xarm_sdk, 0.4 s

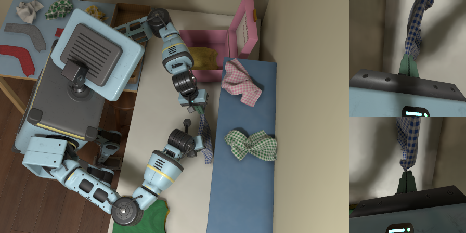R 584 -87 975, 31 24 -92, 89 26 37, 1. L 582 78 1002, 39 -10 -92, -92 1 -39, 1. Base. Camera 578 -639 2399, -7 43 -90, 99 13 -1
right.set_servo_cartesian([584.2, -86.9, 975.1, 158.4, -7.8, 109.1])
right.set_gripper_position(8)
left.set_servo_cartesian([582.0, 77.7, 1001.5, -156.9, -4.9, -92.9])
left.set_gripper_position(11)
base.move(0.0, 0.0, 0.0)

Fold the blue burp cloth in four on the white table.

right.set_servo_cartesian([560.9, -75.4, 957.2, 158.8, -7.9, 109.0])
right.set_gripper_position(4)
left.set_servo_cartesian([559.5, 91.2, 978.1, -157.5, -4.9, -92.9])
left.set_gripper_position(4)
base.move(-0.1, 0.0, 0.0)
